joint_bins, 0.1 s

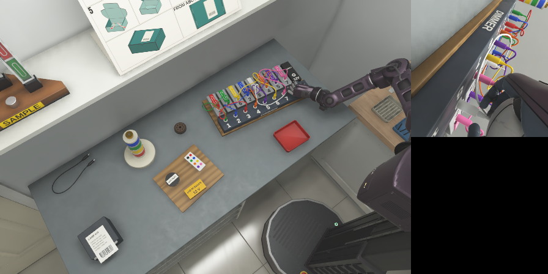R joints 66 60 -120 90 133 46 -114, 549 -352 76, 72 -58 -38, 63 78 0, 13, tips 14 21 91, 14 58 91, 6 36 62, -8 35 53, -18 33 49. Torso joints 845. Base. Camera 329 534 1261, 28 -32 -91, -77 -64 -2

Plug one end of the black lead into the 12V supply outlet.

128 129 128 129 128 128 127 38 128 128 128 128 128 128 128 128 128 128 128 128 128 128 128 128 128 128 128
